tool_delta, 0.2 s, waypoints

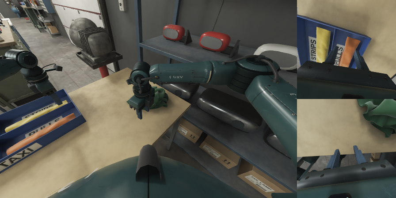R -23 398 308, 0 100 0, 58 0 81, 43. L -457 381 377, -1 100 1, 74 1 -67, 50. Base. Head 0 45. Camera 528, 0 71 71, 100 0 0

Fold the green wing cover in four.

R491526501500500511500 L543523500499500498500 B500500500
